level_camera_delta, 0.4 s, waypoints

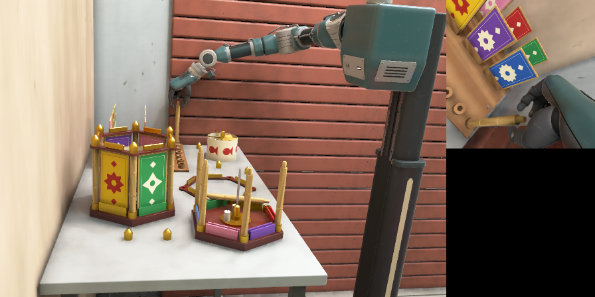R -158 345 1769, -10 96 24, -92 0 -38, 15, tips 15 26 124, 15 68 125, 7 43 74, -10 40 66, -22 39 59. Base. Camera 514, 2 28 96, 100 -7 0

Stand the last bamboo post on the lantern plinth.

R500510501500500500491t500506500i500493500m500500499r500500500l500500500 B500500500
